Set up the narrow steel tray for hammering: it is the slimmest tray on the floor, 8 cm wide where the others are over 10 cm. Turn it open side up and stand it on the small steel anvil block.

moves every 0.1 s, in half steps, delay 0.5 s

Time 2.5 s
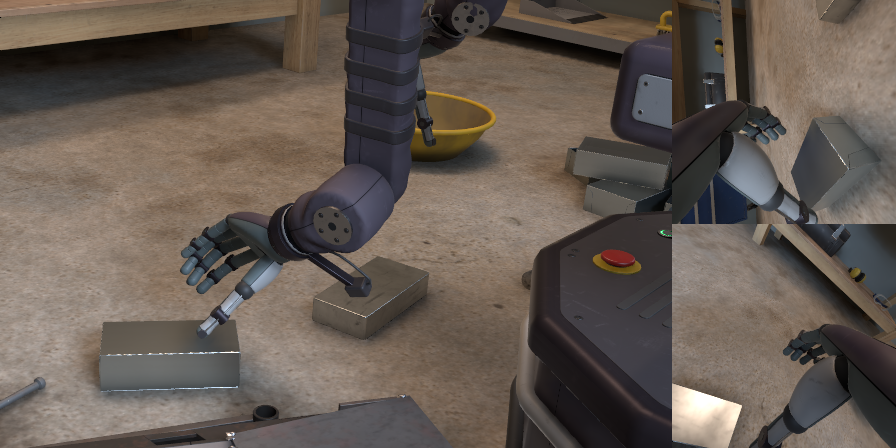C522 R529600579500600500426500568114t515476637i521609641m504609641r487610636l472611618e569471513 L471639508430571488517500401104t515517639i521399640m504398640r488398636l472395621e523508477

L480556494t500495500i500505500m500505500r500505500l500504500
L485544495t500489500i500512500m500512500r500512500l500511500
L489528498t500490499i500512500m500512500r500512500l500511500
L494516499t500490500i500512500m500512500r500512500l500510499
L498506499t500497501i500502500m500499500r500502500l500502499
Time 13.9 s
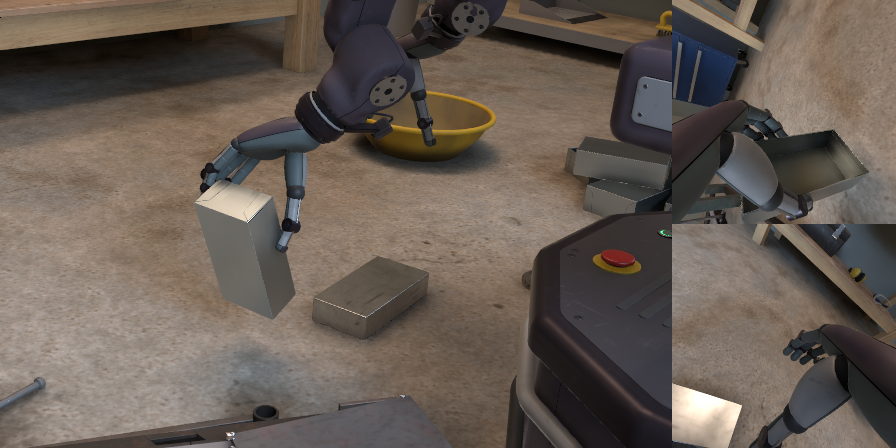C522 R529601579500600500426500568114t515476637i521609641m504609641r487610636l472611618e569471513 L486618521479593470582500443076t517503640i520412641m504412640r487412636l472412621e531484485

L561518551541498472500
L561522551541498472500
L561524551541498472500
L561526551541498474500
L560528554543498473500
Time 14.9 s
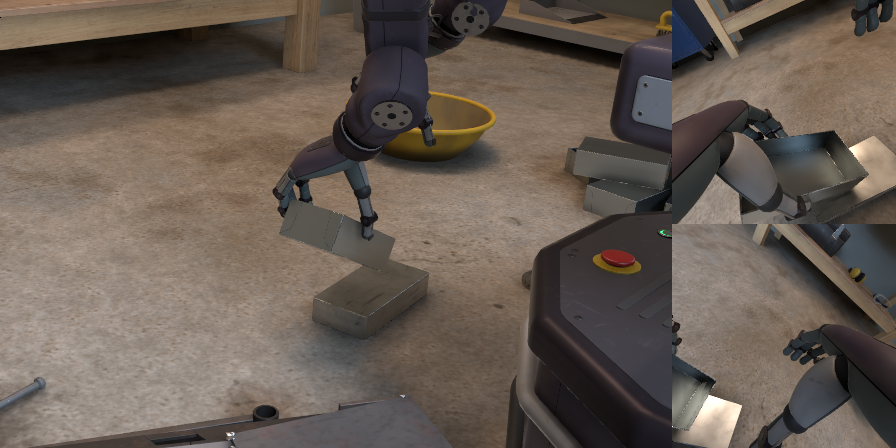C522 R529600579500600500426500568114t515476637i521609641m504609641r487610636l472611618e569471513 L512624544517595524583499444076t515503640i520413640m504412640r487412636l472412621e519489475

L510556506531498482500
L502546500520496489500e509600436
Le509562461
L499514496505498497500
hold
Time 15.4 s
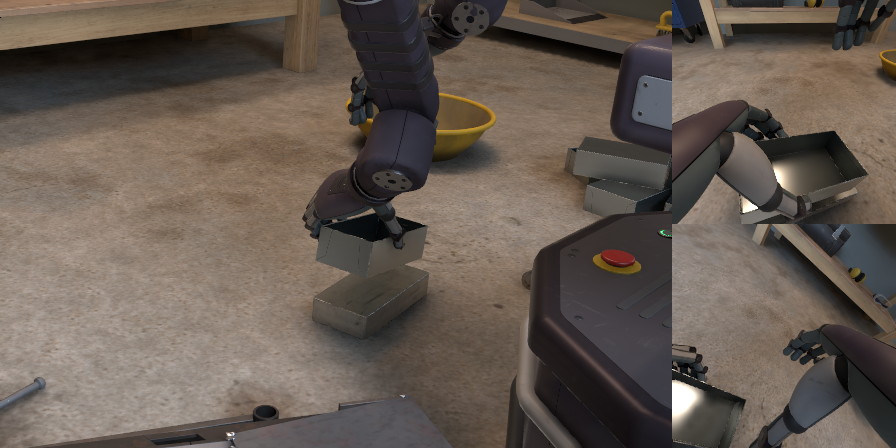C522 R529600579500600500426500568114t515476637i521609641m504609641r487610636l472611618e569471513 L523632554534580550584499445076t515503640i520413640m504412640r487412636l472412621e512512461

hold
hold
L498504499
L496510499502502501500
L494518499
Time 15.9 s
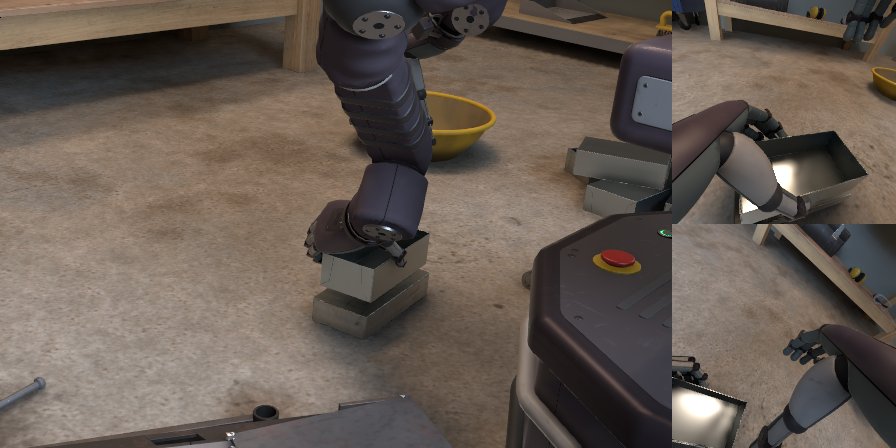C522 R529600579500600500426500568114t515476637i521609641m504609641r487610636l472611618e569471513 L524638555538571559584500446076t515503640i520413640m504412640r487412636l472412621e512530450

L496522499
L498520499
L498514499500502500500t499472499i500515498m501508499r501504500
L498504499t499490501i500505500m500503500r500501500l500501500
L500498498t499501500i500499500m500499500r500499500l500499500
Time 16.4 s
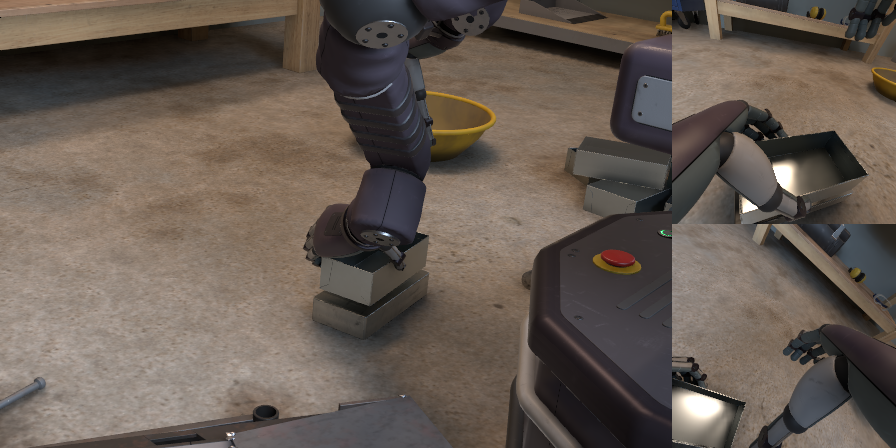C522 R529600579500600500426500567114t515476637i521609641m504609641r487610636l472611618e569471513 L523640555538570560584500446076t515503640i520413640m504412640r487412636l472412621e513532449

L500494498t499503500i500497500m500497500r500496500l500497500
L499486496t499504500i500495500m500495500r500494500l500494500
L496468493t500511500i500486500m500487500r500487500l500487501
L493446489i500489500m500489500r500490500
L485414481m500494500
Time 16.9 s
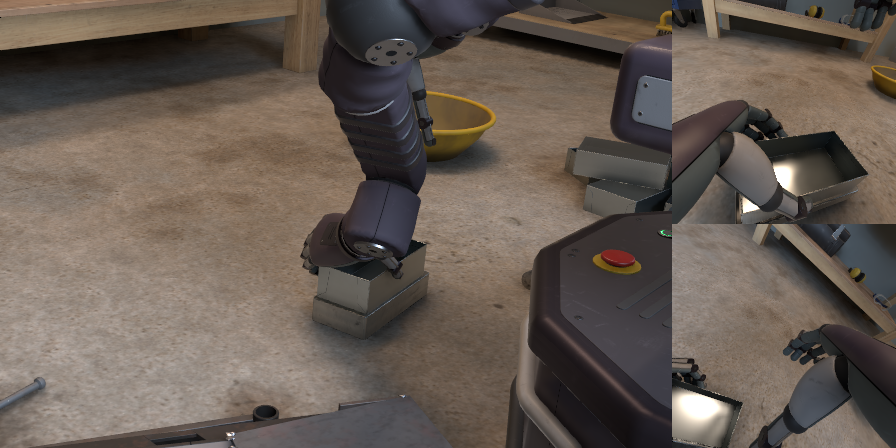C522 R529600579500600500426500568114t515476637i521609641m504609641r487610636l472611618e569471513 L523643555539570560583500445078t516505640i520412641m504412640r487412636l472412621e514535448

L483388473l500497499
L477372462
L473374457
L473394457
L477422464
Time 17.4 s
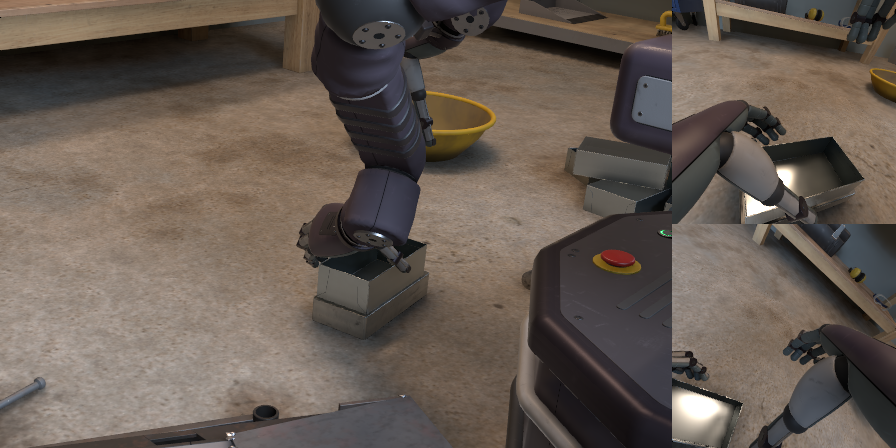C522 R529601579500600500426500567114t515476637i521609641m504609641r487610636l472611618e569471513 L522637553539570560584501445103t515517640i521398641m504398641r487398636l472398622e512532447

L486454477
L493476489
L499490496
hold
hold
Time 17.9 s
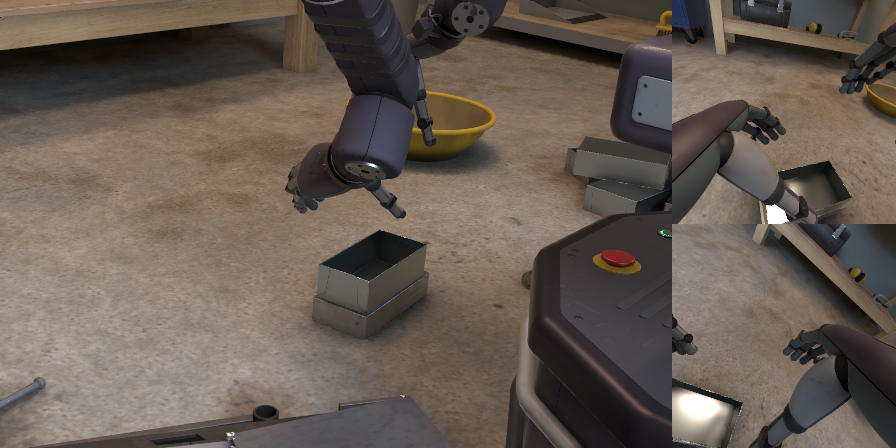C522 R529600579500600500426500568114t515476637i521609641m504609641r487610636l472611618e569471513 L517614546538571560584501445104t515517640i521398641m504398641r487398636l472395621e502510440

hold
hold
hold
hold
hold
